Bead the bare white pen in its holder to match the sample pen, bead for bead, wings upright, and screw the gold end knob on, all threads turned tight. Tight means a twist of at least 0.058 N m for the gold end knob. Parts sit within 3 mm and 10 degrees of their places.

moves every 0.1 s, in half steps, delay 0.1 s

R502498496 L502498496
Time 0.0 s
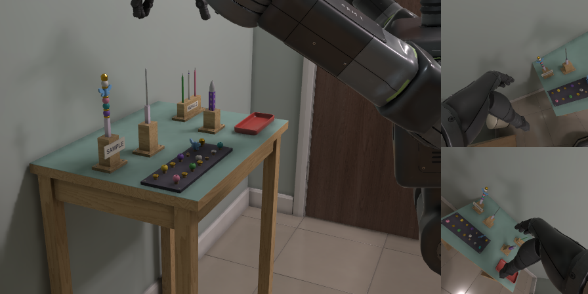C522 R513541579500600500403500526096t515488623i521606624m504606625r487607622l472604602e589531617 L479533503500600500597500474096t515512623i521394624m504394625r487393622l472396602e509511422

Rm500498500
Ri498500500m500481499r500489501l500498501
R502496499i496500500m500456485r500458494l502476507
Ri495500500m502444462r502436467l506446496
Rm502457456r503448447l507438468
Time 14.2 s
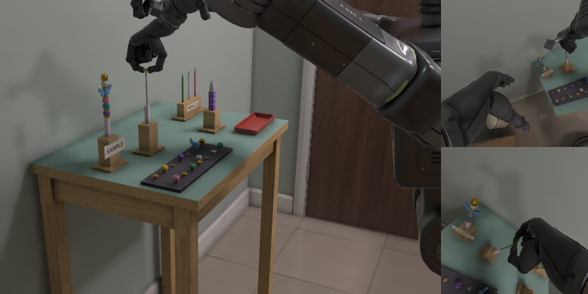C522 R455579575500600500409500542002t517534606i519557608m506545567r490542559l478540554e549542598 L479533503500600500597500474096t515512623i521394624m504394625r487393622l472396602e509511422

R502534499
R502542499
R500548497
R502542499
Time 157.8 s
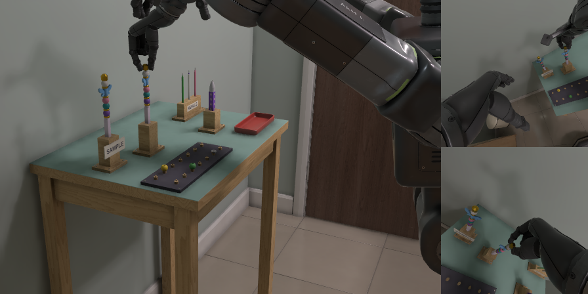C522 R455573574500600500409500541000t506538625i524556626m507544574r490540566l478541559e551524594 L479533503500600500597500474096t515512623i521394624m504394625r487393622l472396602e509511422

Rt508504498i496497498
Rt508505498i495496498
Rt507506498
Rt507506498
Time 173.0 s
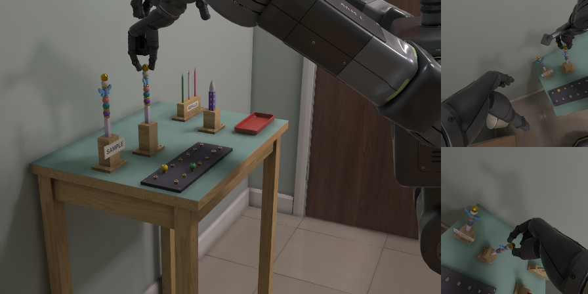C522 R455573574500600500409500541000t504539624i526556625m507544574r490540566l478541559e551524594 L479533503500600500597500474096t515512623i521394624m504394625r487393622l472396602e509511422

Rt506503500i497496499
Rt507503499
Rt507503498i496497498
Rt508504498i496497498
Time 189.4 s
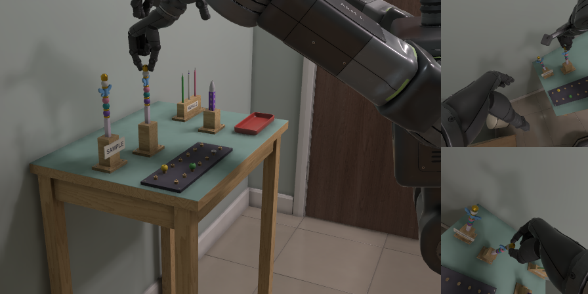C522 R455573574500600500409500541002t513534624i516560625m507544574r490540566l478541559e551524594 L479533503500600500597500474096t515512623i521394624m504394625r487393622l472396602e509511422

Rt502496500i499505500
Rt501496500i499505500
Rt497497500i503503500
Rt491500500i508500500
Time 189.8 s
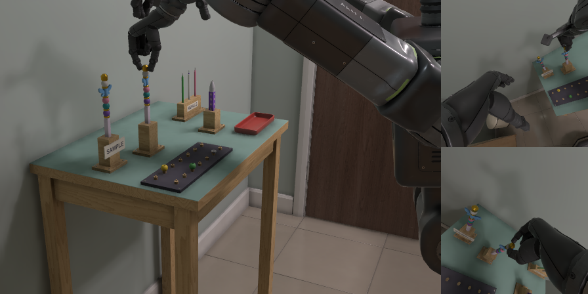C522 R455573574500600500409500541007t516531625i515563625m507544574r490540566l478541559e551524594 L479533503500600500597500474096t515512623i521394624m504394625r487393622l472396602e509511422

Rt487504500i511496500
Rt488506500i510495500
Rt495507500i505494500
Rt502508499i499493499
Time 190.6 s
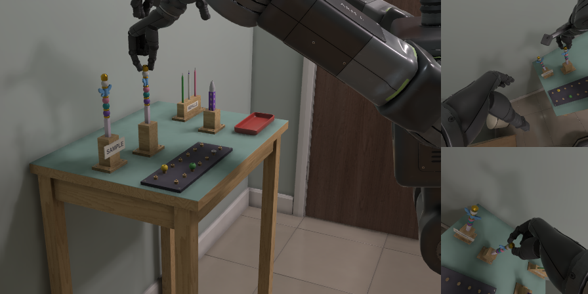C522 R455573574500600500409500541000t505539625i525556625m507544574r490540566l478541559e551524594 L479533503500600500597500474096t515512623i521394624m504394625r487393622l472396602e509511422

Rt506503499i496497498
Rt508503498i496497498
Rt508504498i495496498
Rt509505498i496496498
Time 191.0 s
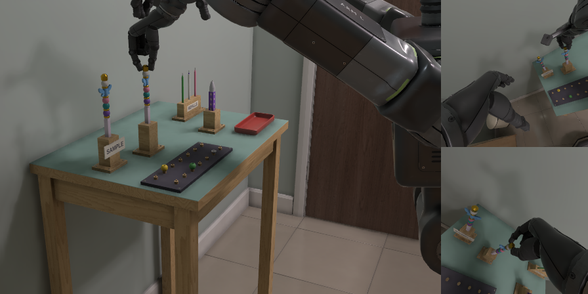C522 R455573574500600500409500541000t507537625i522558625m507544574r490540566l478541559e551524594 L479533503500600500597500474096t515512623i521394624m504394625r487393622l472396602e509511422

Rt508506498i496495498
hold
Rt504500500i498501500
Rt502497500i499504500
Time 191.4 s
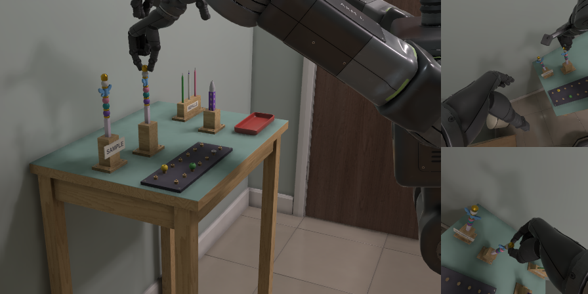C522 R455573574500600500409500541002t514535625i516560625m507544574r490540566l478541559e551524594 L479533503500600500597500474096t515512623i521394624m504394625r487393622l472396602e509511422

Rt501495500i499505500
Rt499496500i501504500
Rt494498500i506502500
Rt489503500i511498500
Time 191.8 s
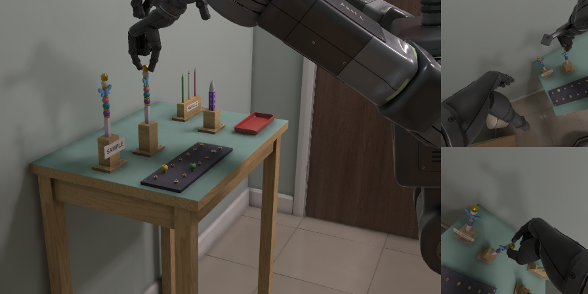C522 R455573574500600500409500541008t516531625i515564625m507544574r490540566l478541559e551524594 L479533503500600500597500474096t515512623i521394624m504394625r487393622l472396602e509511422

Rt487506500i511495500
Rt492507500i507493500
Rt499508499i501493499
Rt505508499i497492499
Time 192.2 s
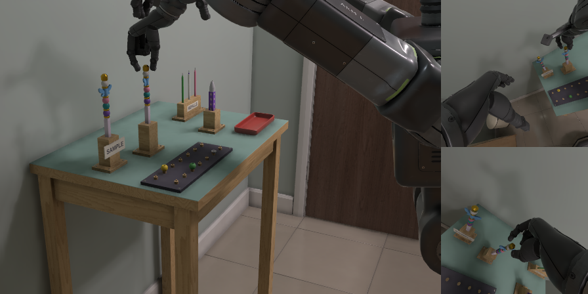C522 R455573574500600500409500541003t503535625i527560625m507544574r490540566l478541559e551524594 L479533503500600500597500474096t515512623i521394624m504394625r487393622l472396602e509511422

Rt507508499i496492498
Rt506504500i496496499
Rt506503500
Rt506503499i496497499
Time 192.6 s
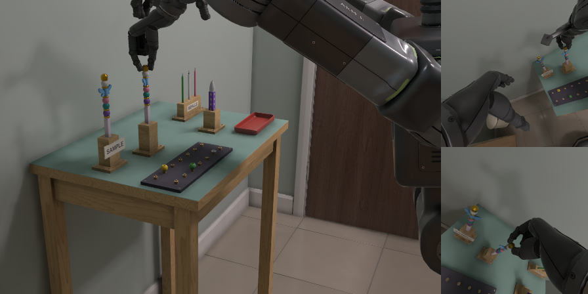C522 R455573574500600500409500541000t505540624i525555625m507544574r490540566l478541559e551524594 L479533503500600500597500474096t515512623i521394624m504394625r487393622l472396602e509511422

Rt507503499i496497499
Rt508504498i496497498
Rt509504498i496496498
Ri496495498
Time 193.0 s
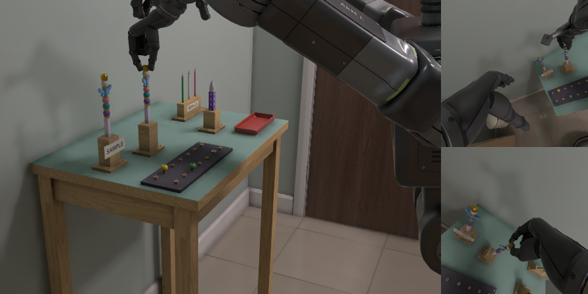C522 R455573574500600500409500541000t508536625i521558626m507544574r490540566l478541559e551524594 L479533503500600500597500474096t515512623i521394624m504394625r487393622l472396602e509511422

Rt508506498
hold
Rt503499500i499502500
Rt502496500i499505500
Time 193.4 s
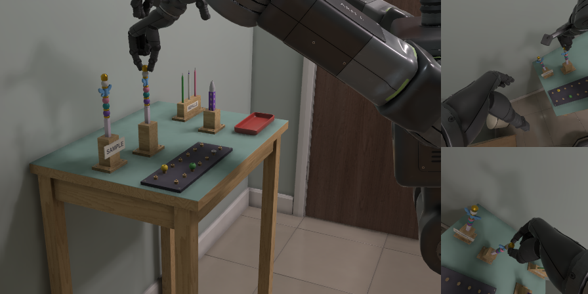C522 R455573574500600500409500541002t515534625i516560626m507544574r490540566l478541559e551524594 L479533503500600500597500474096t515512623i521394624m504394625r487393622l472396602e509511422

Rt500496500i499505500
Rt495497500i503503500
Rt490501500i509500500
Rt487505500i512496500
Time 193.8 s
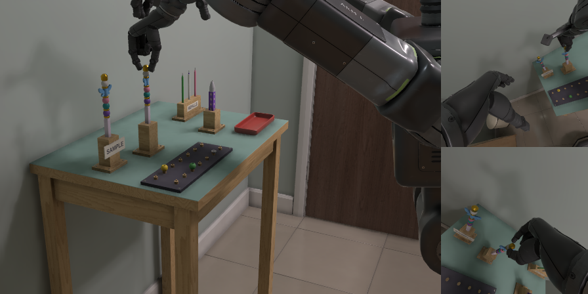C522 R455573574500600500409500541009t515531625i516564626m507544574r490540566l478541559e551524594 L479533503500600500597500474096t515512623i521394624m504394625r487393622l472396602e509511422

Rt490507500i509494500
Rt496507500i503493500
Rt503508499i498492499
Rt507508499i496492498
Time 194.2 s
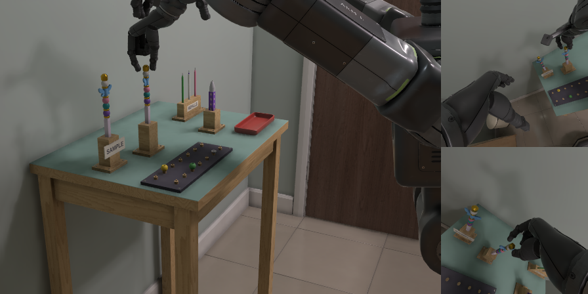C522 R455573574500600500409500541000t502536625i528559626m507544574r490540566l478541559e551524594 L479533503500600500597500474096t515512623i521394624m504394625r487393622l472396602e509511422

Rt507505500i496495499
Rt506503500
Rt506503499i497497498
Rt507503499i497497498
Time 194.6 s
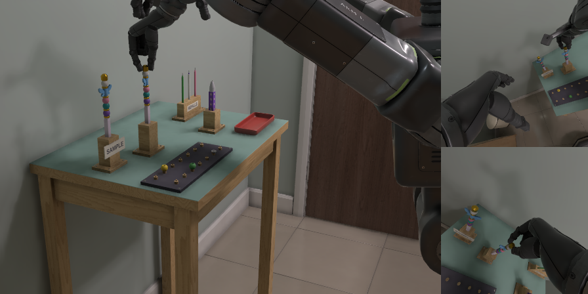C522 R455573574500600500409500541000t506539625i524556626m507544574r490540566l478541559e551524594 L479533503500600500597500474096t515512623i521394624m504394625r487393622l472396602e509511422

Rt508503498i496497498
Rt509504498i496496498
Rt509505498i496496498
Rt508506498i496495498
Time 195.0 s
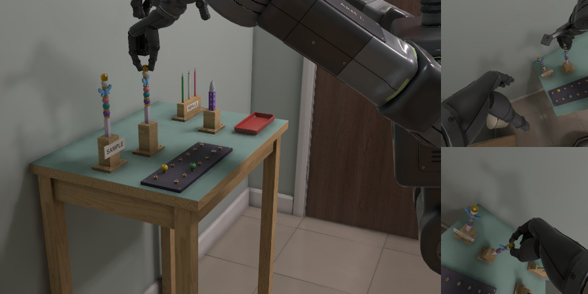C522 R455573574500600500409500541000t509536624i520559626m507544574r490540566l478541559e551524594 L479533503500600500597500474096t515512623i521394624m504394625r487393622l472396602e509511422

Rt507507498
Rt503499500i498501500
Rt502496500i499504500
Rt501495500i499505500
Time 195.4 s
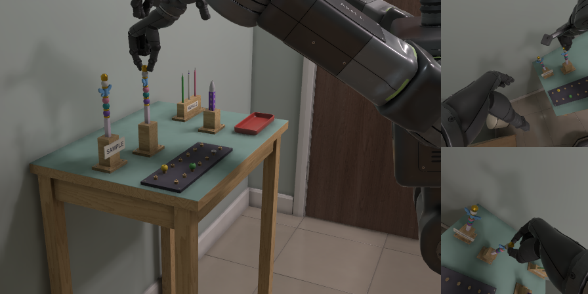C522 R455573574500600500409500541002t515535625i516560625m507544574r490540566l478541559e551524594 L479533503500600500597500474096t515512623i521394624m504394625r487393622l472396602e509511422

Rt498496500i501504500
Rt493499500i507501500
Rt488503500i511497500
Rt488506500i512494500
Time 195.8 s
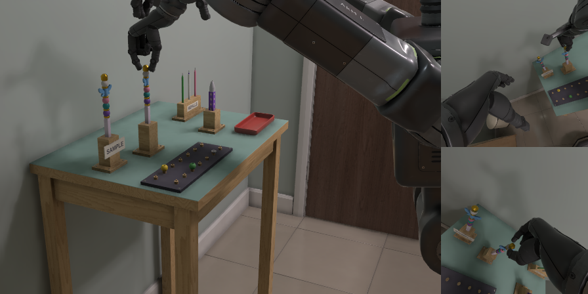C522 R455573574500600500409500541009t513530625i517565625m507544574r490540566l478541559e551524594 L479533503500600500597500474096t515512623i521394624m504394625r487393622l472396602e509511422

Rt493507500i506494500
Rt500508499i500493499
Rt506509499i496492498
Rt507508499i496492498
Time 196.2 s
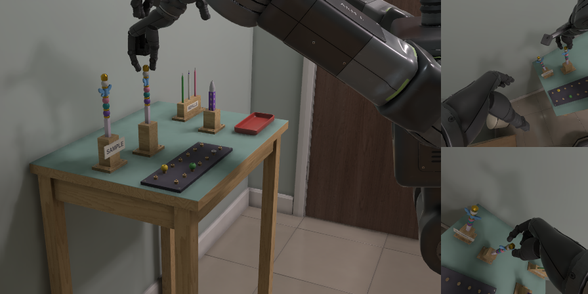C522 R455573574500600500409500541000t503537625i528558625m507544574r490540566l478541559e551524594 L479533503500600500597500474096t515512623i521394624m504394625r487393622l472396602e509511422

Rt506504500i496496499
Rt506503500
Rt507503499i496497498
Rt508503499i496497499
